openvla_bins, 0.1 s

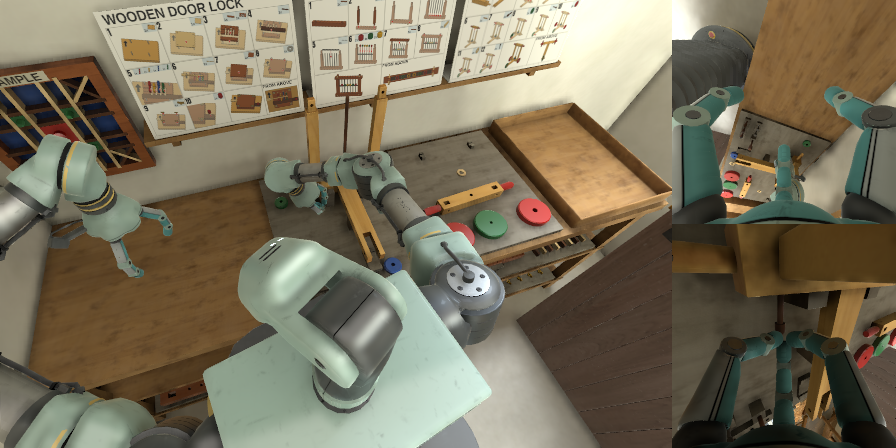R -49 -63 1114, 44 29 85, 89 -2 -45, 1, tips 0 -10 145, 9 6 145, -5 2 143. L -406 47 699, -2 56 83, -96 -25 15, 100, tips 0 58 147, 50 -29 147, -50 -29 147. Base. Camera 1780, 2 -56 -83

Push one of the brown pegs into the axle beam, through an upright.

128 127 128 130 127 129 0 128 128 128 128 128 128 128 128 128 128 128 128 128 128 128 180 128 128 128 128 128 128 128 128 128 128 128 128
